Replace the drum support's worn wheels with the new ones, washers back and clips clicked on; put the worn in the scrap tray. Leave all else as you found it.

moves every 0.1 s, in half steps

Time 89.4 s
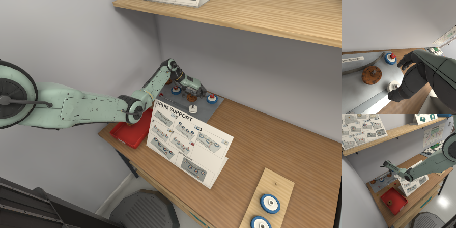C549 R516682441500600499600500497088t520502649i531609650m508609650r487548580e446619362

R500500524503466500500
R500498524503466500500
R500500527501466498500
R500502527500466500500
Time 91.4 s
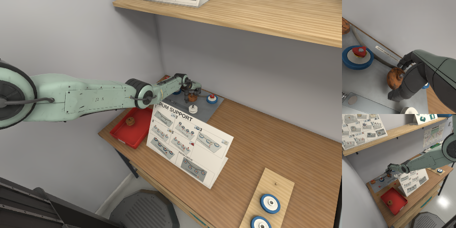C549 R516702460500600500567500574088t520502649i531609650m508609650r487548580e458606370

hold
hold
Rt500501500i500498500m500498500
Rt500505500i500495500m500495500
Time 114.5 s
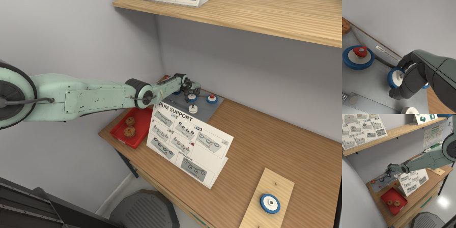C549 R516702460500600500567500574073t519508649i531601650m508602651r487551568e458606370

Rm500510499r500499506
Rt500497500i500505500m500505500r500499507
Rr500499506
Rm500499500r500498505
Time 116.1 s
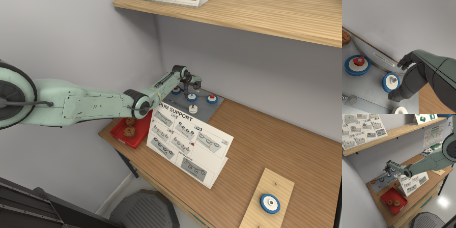C549 R516689460500600500567500574088t519502649i531610650m508610650r487548580e454614364

Ri499501500m500499500
Rt501496500i497505500m499484496
Rt500491500i493510500m498458479
Rt500487499i492511499m499451457
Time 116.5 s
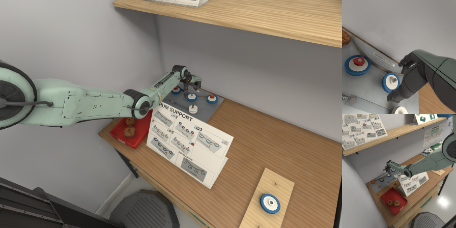C549 R516689460500600500567500574083t519495649i526619650m506577636r487548580e454614364

Rt500489499i492509498m501465448
hold
hold
Rm500499496
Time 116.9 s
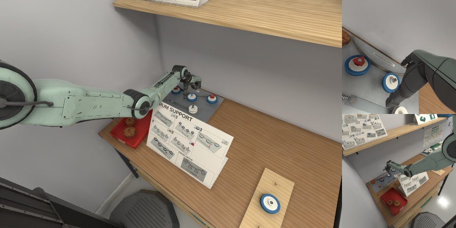C549 R516689460500600500567500574083t519487647i519625648m508553591r487548580e454614364

hold
R492500501500498500500t500509501i500497501
R478500504500494500500t500512502i500493502
R458500508500488500500t500513501i500490502
R438496513500482500500t500511500i500490500
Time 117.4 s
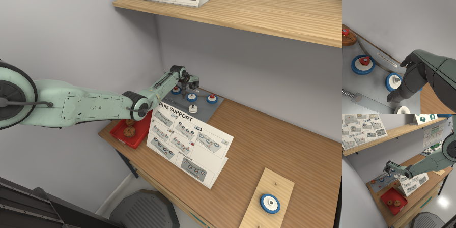C549 R513690461500600500565500576070t519497649i519620650m508553590r487548580e451616363

R424492514500476500500t500511500i500490500
R417490515500474500500t500509498i500491499
R413492517500474500500t500510492i500490499
R410492517500474503500t501511484i500490493
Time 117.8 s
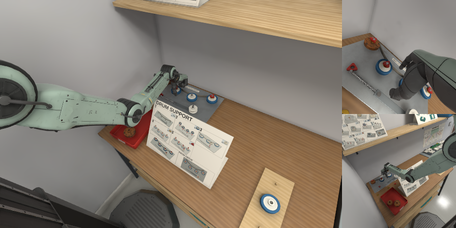C549 R493688464501600500548500588046t520513646i520604649m508553590r487548580e444621359

R409492516500472503500t502510482i501490488
R409494513500472500500t502506488i502491484
R409498513499474502500t501506495i502492488
R409500510500474503500t500505499
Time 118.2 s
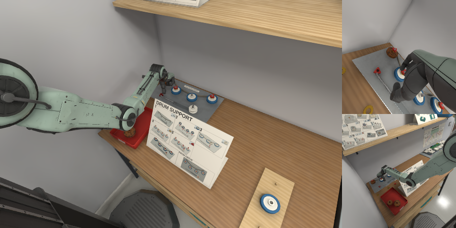C549 R475686467501600500531500595030t522523629i521591634m508553590r487548580e437624358

R410500509502474501500t500503500i500496498
R408502508499474502500i500496499
R408504508499474502500
R411506507502476501500t500502500i500498500
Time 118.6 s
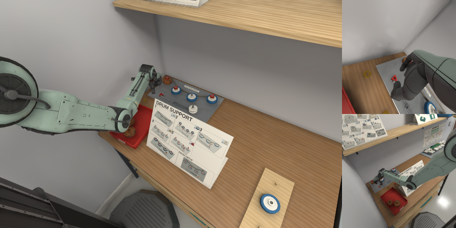C549 R452687469501600500508500600023t522527629i522585630m508553590r487548580e431626356

R414512507500476503500t500502499i500498499m500500499r500500499
R420516507499478502500t501500500i500499500r500501500
R437524506502482501500t501500500i500499500r500501500
R458536503502488501500i500500501r500500501
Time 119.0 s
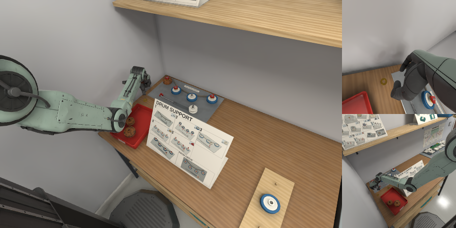C549 R435691471501600500492500600021t523528629i523584630m508553589r487549580e426627357

R479544500
R494546500
R500546500
R500546500
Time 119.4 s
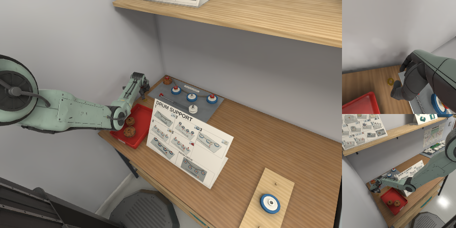C549 R432699471500600500490500599021t523528629i523584631m508553589r487548580e425626359

R500544500
R500538500
R501524498
R501510498
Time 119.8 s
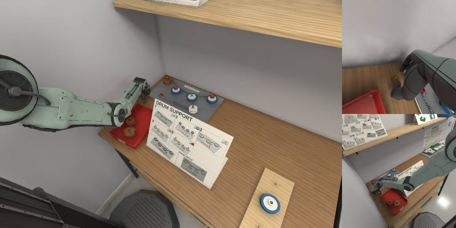C549 R432708471500600500490500599021t523528629i523584631m508553589r487548580e426624361

hold
hold
hold
hold
R498510499
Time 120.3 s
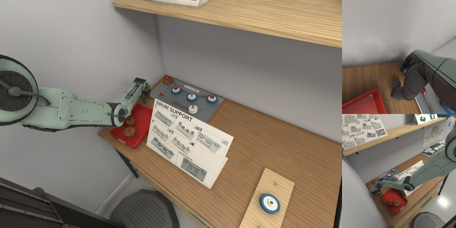C549 R432709471500600500490500599021t523528629i523584631m508553589r487548580e426624361

R500520497
R501522498
R500518500
R500510500
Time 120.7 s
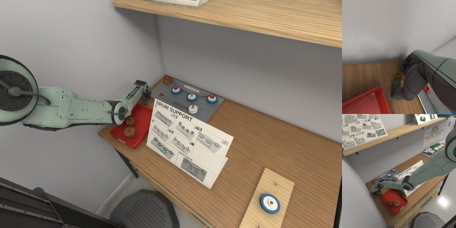C549 R432714471500600500490500599021t523528629i523584631m508553589r487548580e426623363

hold
Ri500501500
hold
R500502500t499502500i500498500
Rt499505500i500495500
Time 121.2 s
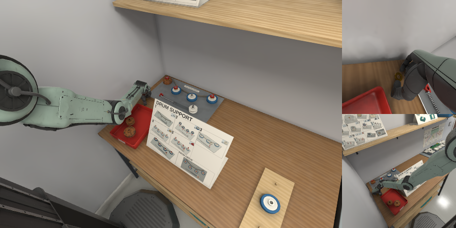C549 R432714471500600500490500599019t522529629i523583630m508553589r487548580e426623363

Rt500505500
Ri500496500
Ri500496501
Rt500501500i500496501
Rt500502500i501495500
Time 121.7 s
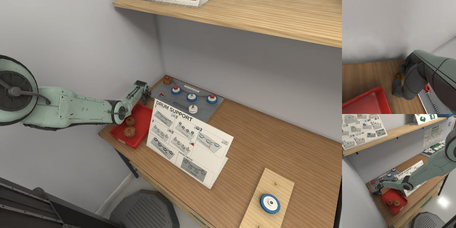C549 R432714471500600500490500599012t522534629i523577631m508552589r487548580e426622363

Ri500499500
Rt500501499i500498499r500500499
Rt500503498i500497498m500500496r500500496
R500500500
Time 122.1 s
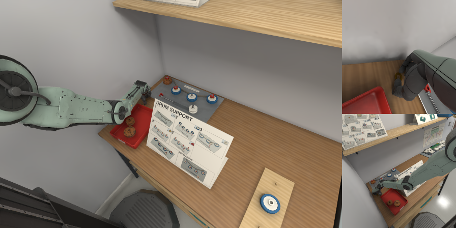C549 R432714471500600500490500599011t522534629i523577630m508553587r487549578e426622363

R500488500i501495499m500500496r500500496
R502472501m500500496r500500497
R507458501i501496499m500500496r500500497
R517452499500504500500t500501499m500500496r500501497
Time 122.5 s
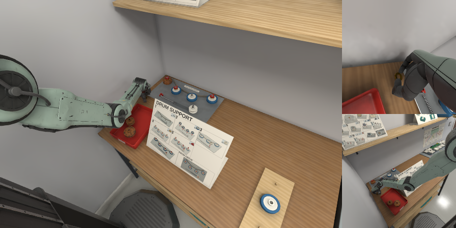C549 R433708471500600500490500599011t522534629i524577631m508553582r487549574e426624361

R545448500499512502500m500500499
R574448501499518502500t500502499
R591454500500520500500
R596460499498522499500t500503499i500495498m500500499r500501499
